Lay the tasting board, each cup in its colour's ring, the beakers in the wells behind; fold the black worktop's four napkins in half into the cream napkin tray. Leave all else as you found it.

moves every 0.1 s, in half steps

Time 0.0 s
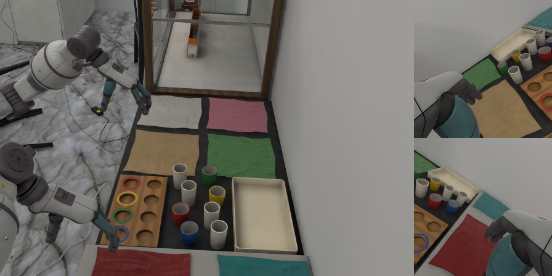C535 R437681400499600500600501497119t521486652i530630654m506630655e399641287 L437678540499600500400499503119t521513652i530370654m506370654e328694571

hold
L507502497500502500500t500497501i500503501m500504500
L521504490500504500500t500493501i500507501m500507500
L537504483500508500500t500490501i500510501m500510500
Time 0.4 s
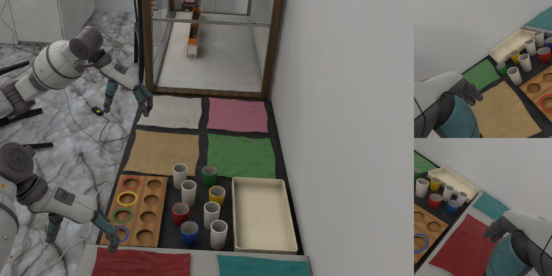C535 R437681400499600500600501497119t521486652i530630654m506630655e399641287 L440679538499600500400499505112t522508653i530377655m506375654e329693572

L551506476500510500500t500490500i500510500m500510500
L563510468500514498500t500490500i500509500m500511500e558502483
L576512461500516498500t500490500i500510500m500511500e580520469
L586514458500518498500t500489500i500510500m500511500
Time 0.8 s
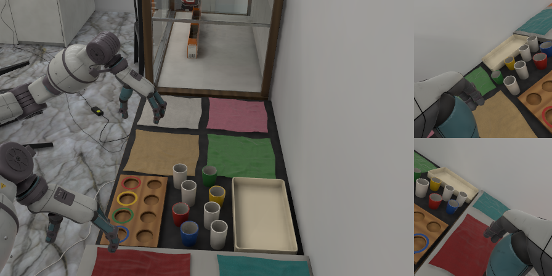C535 R436680400499600500600501497119t521486652i530630654m506630655e399641287 L455681531499600500401499516085t522495653i530390655m506390654e341693568

L588514457500518500500t500495500i500503500m500505500
L588514457500518498500t500496500i500503500m500504500
L585512456500518498500i500501500m500501500
L585512456500520498500t500490500i500507500m500504500
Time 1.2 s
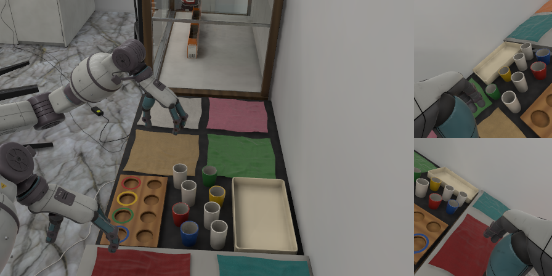C535 R437681400499600500600501497119t521486652i530630654m506630655e399641287 L473683522499600500404499530075t522489653i530394655m506394654e361696558

L588514457500520498500t500498500i500501500m500501500
L588514457500518498500t500497500i500501500m500502500
L588514457500518498500t500503500m500499500
L584518460500520498500
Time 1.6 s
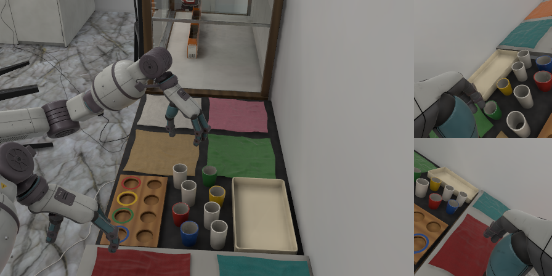C535 R437681400499600500600501497119t521486652i530630654m506630655e399641287 L492686513499600500410499543070t522487653i530396655m506396654e378696546

L580524461502524498500
L573534464502518498500
L565546467
L549552477
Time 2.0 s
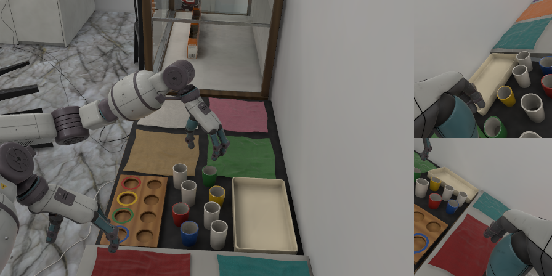C535 R437681400499600500600501497119t521486652i530630654m506630655e399641287 L507694505499600500415499552072t522488653i530396655m506395654e390694534

L534550486
L521542492
L513532495500500498500
L506520497
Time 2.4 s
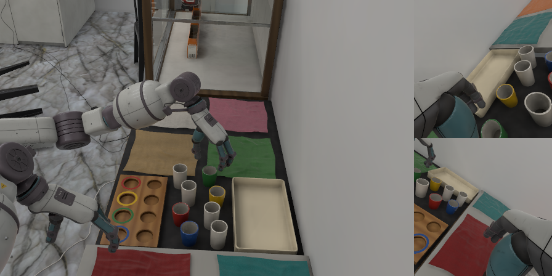C535 R437681400499600500600501497119t521486652i530630654m506630655e399641287 L511702503499600500415499552072t522488653i530396655m506395654e392697531

hold
hold
hold
L500502500
L500510502
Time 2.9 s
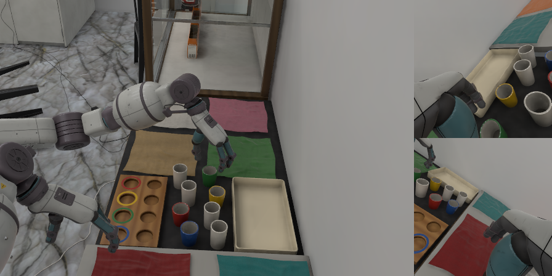C535 R437681400499600500600501497119t521486652i530630654m506630655e399641287 L511702503500600500415500552072t522488653i530396655m506395654e392698531

L500520502
L498530502
L498536500
L498540502
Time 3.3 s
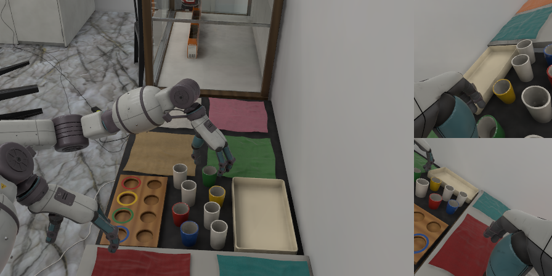C535 R437681400499600500600501497119t521486652i530630654m506630655e399641287 L511708503500600500415500552072t522488653i530396655m506395654e390701531

L500538502
L500528502
L500518500
L500508500
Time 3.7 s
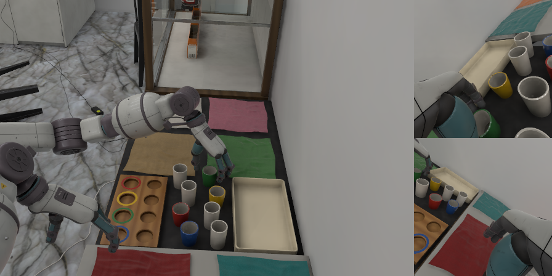C535 R437681400499600500600501497119t521486652i530630654m506630655e399641287 L511714504500600500415500552072t522488653i530396655m506395654e389704531

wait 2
Lt500498500i500501500m500502500
Lt500495500i500504500m500505500
Lm500505500
Lt500496500i500504500m500505500
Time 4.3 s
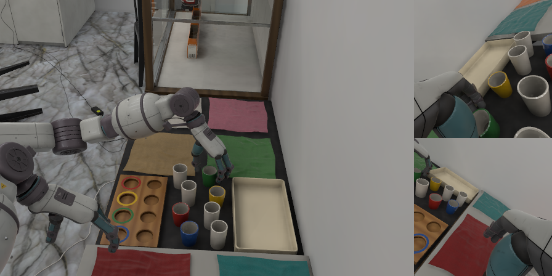C535 R437681400499600500600501497119t521486652i530630654m506630655e399641287 L511715504500600500415500552064t522484653i530399655m506399655e388704531

Lt500496500i500505500m500505500
Li500505500m500505500
Lt500496500i500505500m500505500
Lt500496500i500506500m500505500
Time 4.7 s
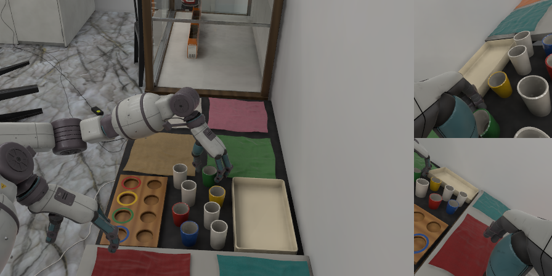C535 R437681400499600500600501497119t521486652i530630654m506630655e399641287 L511715504500600500415500552054t522480653i530405655m506406655e388704531

Lt500496500i500506500m500505500
Lt499496500i500506500m500505500
Lt499496500i500507500m500505500
Lt500496500i500507500m500505500
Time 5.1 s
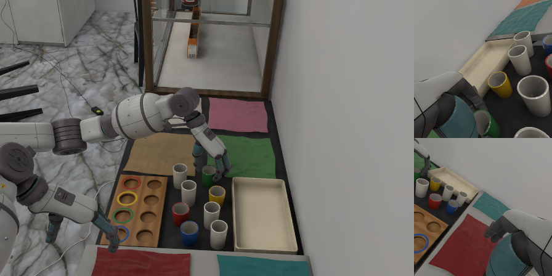C535 R437681400499600500600501497119t521486652i530630654m506630655e399641287 L511715504500600500415500552044t521476653i530411655m506411655e388704531

Lt500499500i500502500m500501500
Lt501494499i500503499
Lt501489498i500506498m500502499
Lt501487498i500508498m500503499
Lm500504499
Lt501487498i500510498m500505499
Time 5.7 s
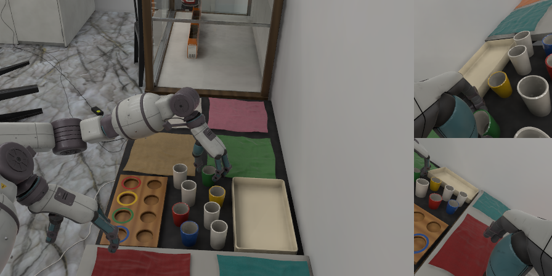C535 R437681400499600500600501497119t521486652i530630654m506630655e399641287 L511715504500600500415500552041t521475653i530414655m506413655e388704531

hold
hold
L500488500
L500474500
L500458500
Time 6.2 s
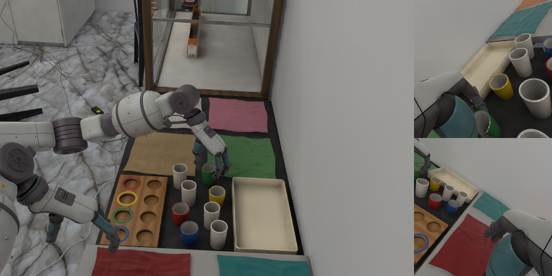C535 R437681400499600500600501497119t521486652i530630654m506630655e399641287 L511711504500600500415500552041t521475653i530414655m506413655e389703531

L498444500
L498430500
L497418496
L483420487
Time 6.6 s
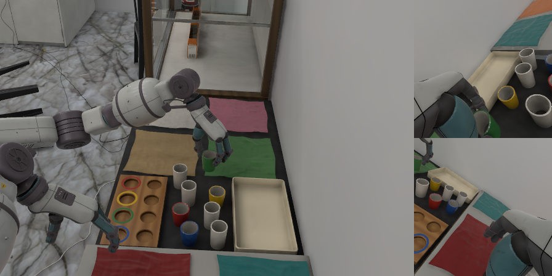C535 R437681400499600500600501497119t521486652i530630654m506630655e399641287 L511696503500600500415500552041t521475653i530414655m506413655e392696531

L465432476500498500500
L444460462500496500500e478506524
L428486450500494500500
L421500448498494500500
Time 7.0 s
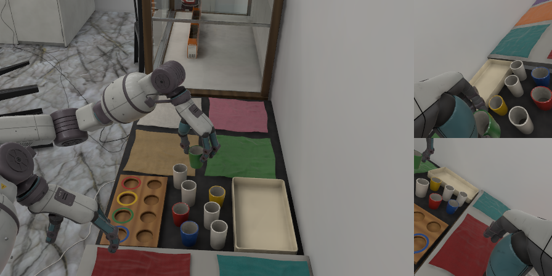C535 R437681400499600500600501497119t521486652i530630654m506630655e399641287 L498689494501600501413500549041t521475653i530414655m506413655e389697535

L421500446498494502500
L420502444498494502500
L420502442498494502500
L420502444498494502500
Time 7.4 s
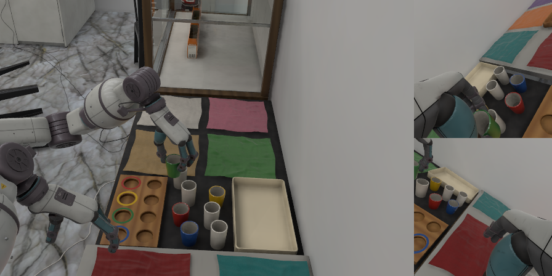C535 R437681400499600500600501497119t521486652i530630654m506630655e399641287 L481689483501600500411501545041t521475653i530414655m506413655e382703539

L421500446498494502500
L421502446498494502500
L420502444500494502500
L420500444500494502500
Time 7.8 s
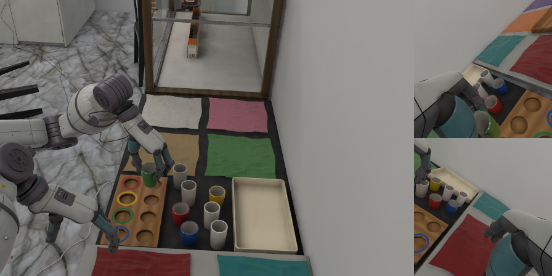C535 R437681400499600500600501497119t521486652i530630654m506630655e399641287 L464689471501600501409501541041t521475653i530414655m506413655e377707541

L420502444498494502500
L423512445498494502500
L430524450500496502500e480502514
L451548464500498502500e467494531
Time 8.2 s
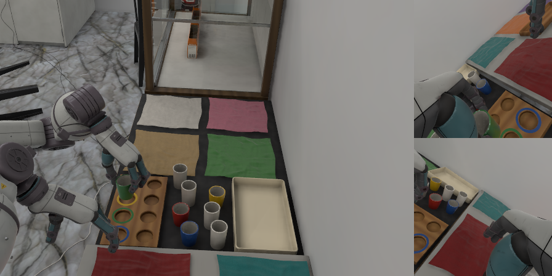C535 R437681400499600500600501497119t521486652i530630654m506630655e399641287 L450691461501600501407501537041t521475653i530414655m506413655e374709543

L472566481e460508528
L488570492t503487498i499509498
L498558498
L502540500
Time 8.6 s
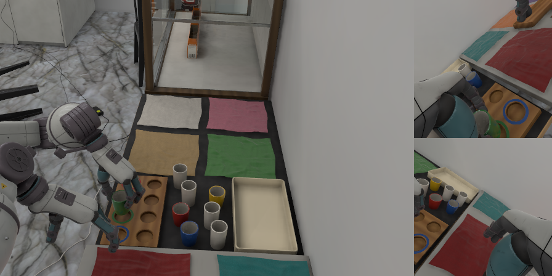C535 R437681400499600500600501497119t521486652i530630654m506630655e399641287 L446706458500600500407500537041t522475653i530414655m506414655e367712547

L500526500
L500512500
hold
hold
L500500500t500487497
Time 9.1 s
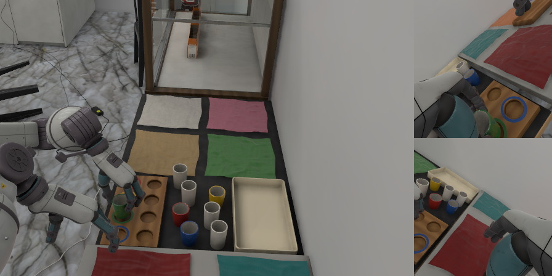C535 R437681400499600500600501497119t521486652i530630654m506630655e399641287 L446708458500600500407500537041t522475653i530414655m506414655e365713547

L500502500
L500506500
L502508502
L502512502
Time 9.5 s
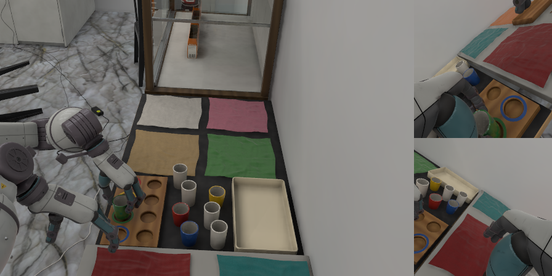C535 R437681400499600500600501497119t521486652i530630654m506630655e399641287 L446710459500600500407500537041t522475653i530414655m506414655e364714547

L502514500
L500514498
L500512500
hold
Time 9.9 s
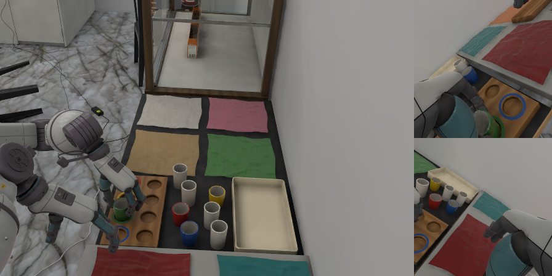C535 R437681400499600500600501497119t521486652i530630654m506630655e399641287 L446712458500600500407500537041t522475653i530414655m506414655e363715548

L500502500
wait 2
Lt500493499i500504499m500502499
Lt499500500i500501500m500501500
Lt500501500i500499500m500499500
hold
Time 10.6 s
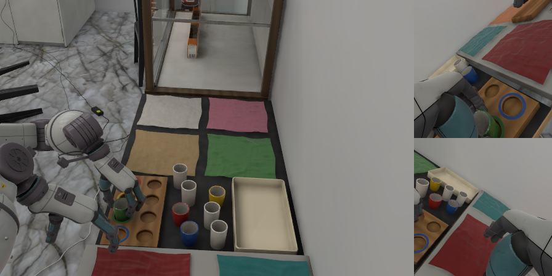C535 R437681400499600500600501497119t521486652i530630654m506630655e399641287 L446713458500600500407500537043t521476653i530413655m506413655e363715548

Lt501500500i500499500m500499500
Lt500501500i500499500m500499500
Lt500505500i500495500m500495500
Lt500508500i500489500m500490500
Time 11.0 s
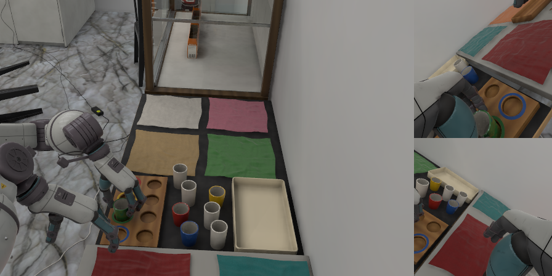C535 R437681400499600500600501497119t521486652i530630654m506630655e399641287 L446713458500600500407500537047t521478653i530411655m506410655e363715548

Lt500510500i500488500m500488500
Lt500506500
Lt500502500
Lt500499500
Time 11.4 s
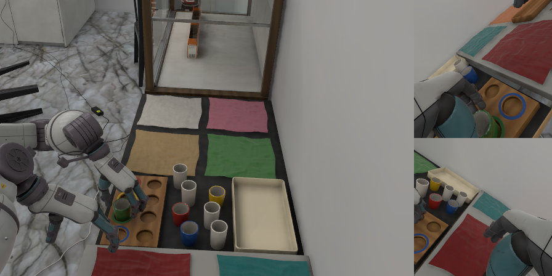C535 R437681400499600500600501497119t521486652i530630654m506630655e399641287 L446713458500600500407500537067t521486653i530399655m506399655e363715548

hold
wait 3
L500488500
L500472500
L500456500
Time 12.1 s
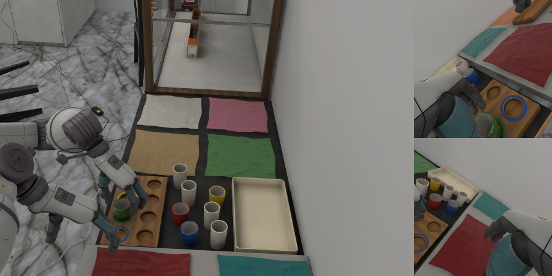C535 R437681400499600500600501497119t521486652i530630654m506630655e399641287 L446709458500600500407500537067t521486653i530399655m506399655e364714547

L502446500
L513436504
L528434507500502500500
L554456514500508500500
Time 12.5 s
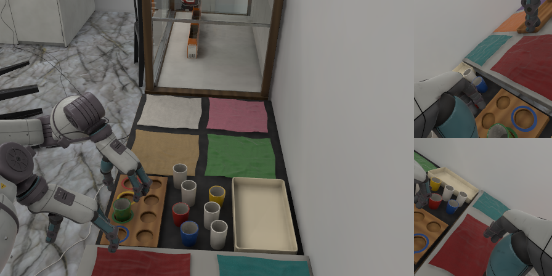C535 R437681400499600500600501497119t521486652i530630654m506630655e399641287 L451696459500600500408500538067t521486653i530399655m506399655e371709545

L575484521500512500500
L588498524500514500500
L588500524500514500500
L588500524500514498500
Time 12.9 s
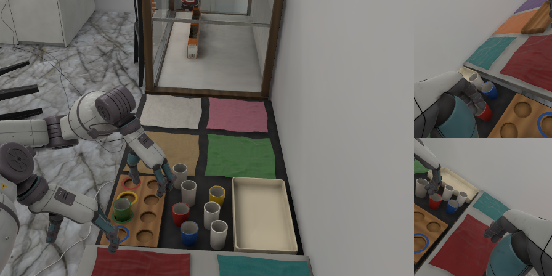C535 R437681400499600500600501497119t521486652i530630654m506630655e399641287 L469695464499600500412499548067t521486653i530399655m506398655e378706541

L588500524500514498500
L588502524500514498500
L588500524500512498500
L588500524500512498500
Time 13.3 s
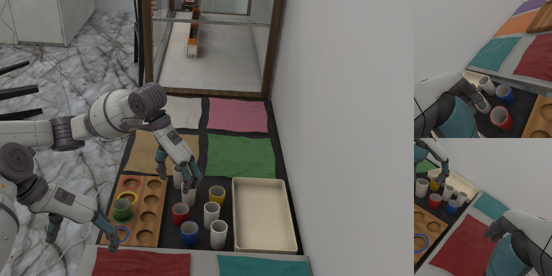C535 R437681400499600500600501497119t521486652i530630654m506630655e399641287 L488695470499600499417499556067t521486653i530399655m506398655e386703534

L588500524502514498500
L588502522502514498500
L588502522502512498500
L582502523500514498500
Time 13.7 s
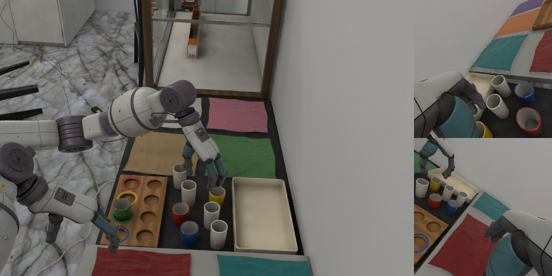C535 R437681400499600500600501497119t521486652i530630654m506630655e399641287 L506695475499600500424499565067t521486653i530399655m506398655e396697526

L573504521500514498500
L556516516502508498500
L539528511
L521530506
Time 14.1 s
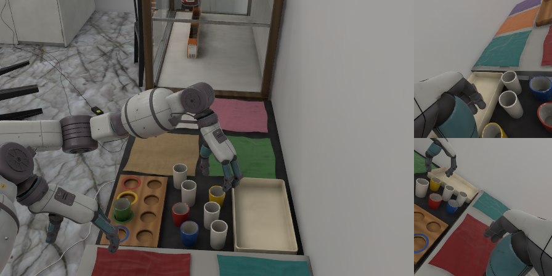C535 R437681400499600500600501497119t521486652i530630654m506630655e399641287 L517699478499600500427499569067t521486653i530399655m506398655e402692519

L509524502
hold
L500504500500500498500
hold
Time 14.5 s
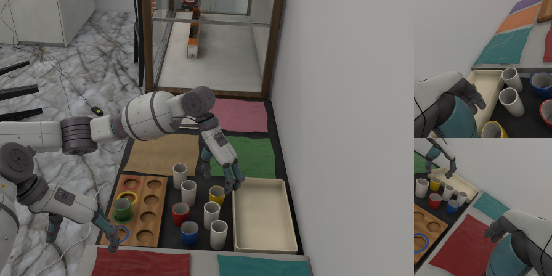C535 R437681400499600500600501497119t521486652i530630654m506630655e399641287 L518701478500600500427500569067t521486653i530399655m506398655e402693519

hold
L498510500500502500500
L498520500500506500500
L498532502500508500500
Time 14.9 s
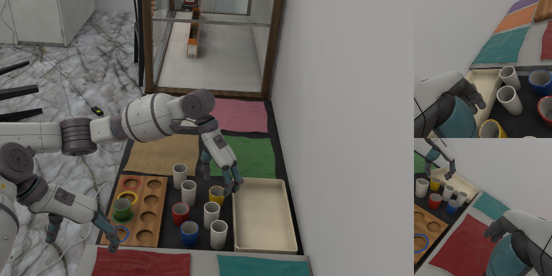C535 R437681400499600500600501497119t521486652i530630654m506630655e399641287 L517703478500600500429500570067t521486653i530399655m506398655e402695519

L500540502500508500500
L498544502500508500500
L498540502500510500500
L498530502500508500500
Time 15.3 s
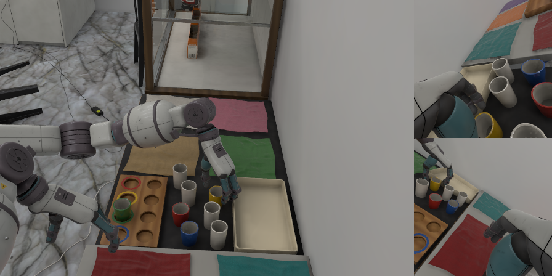C535 R437681400499600500600501497119t521486652i530630654m506630655e399641287 L517712478500600500433500575067t521486653i530399655m506398655e400698518

L500520500
L500510500500502500500
hold
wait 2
Lt500496500i500503499m500504499
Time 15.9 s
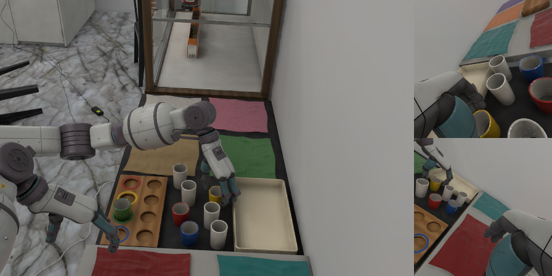C535 R437681400499600500600501497119t521486652i530630654m506630655e399641287 L517714478500600500435500576066t521486653i530399655m506399655e400699518

Lt500494500i500505499m500506499
Li500505500m500505500
Lt500496500i500505500m500504500
Lt500496500i500504500m500504500
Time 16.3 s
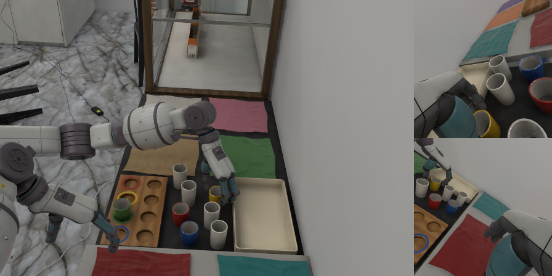C535 R437681400499600500600501497119t521486652i530630654m506630655e399641287 L517714478500600500435500576054t521480653i530406654m506405654e400699518

Li500505500m500505500
Lt500496500i500504500m500505500
Lt500496500i500504500m500505500
Lt500496500i500504500m500505500
Lt500501500i500501500m500499500
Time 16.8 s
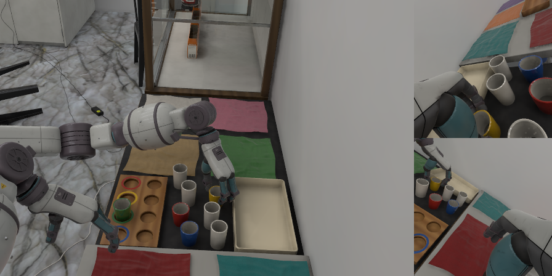C535 R437681400499600500600501497119t521486652i530630654m506630655e399641287 L517714478500600500435500576044t522476653i530411654m506411654e400699518

Lt500497500i500501500m500500499
Lt500493499i500503499m500501499
Lt501490498i500505499m500503499
hold
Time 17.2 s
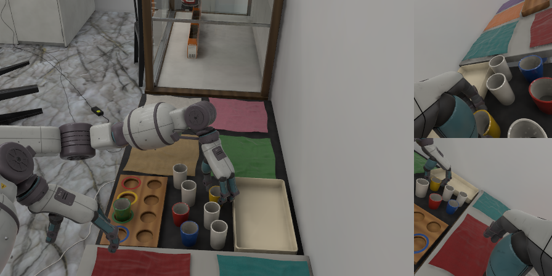C535 R437681400499600500600501497119t521486652i530630654m506630655e399641287 L517714478500600500435500576043t522474653i530411654m506411654e400699518

Li500506499m500504500
Lt500492499
hold
hold
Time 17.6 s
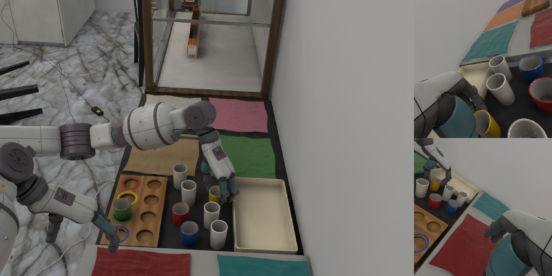C535 R437681400499600500600501497119t521486652i530630654m506630655e399641287 L517714478500600500435500576042t522474653i530412654m506412654e400699518

L500490500
L500478500
L500460500e507476503
L500448498e509468502
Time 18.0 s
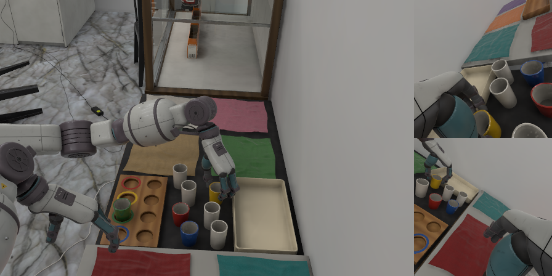C535 R437681400499600500600501497119t521486652i530630654m506630655e399641287 L517709478500600500435500576042t522474653i530412654m506412655e401697518

L500432500
L498424500
L488420500500498500500
L473428499500496500500
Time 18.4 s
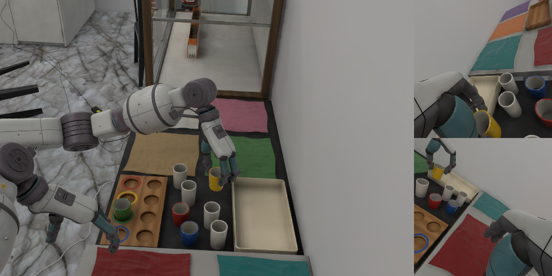C535 R437681400499600500600501497119t521486652i530630654m506630655e399640287 L515693478500600500434500575042t522474653i530412654m506412655e403689518

L447452500500490500500
L422482498500484502500
L410498498500482502500
L410500498498482500500
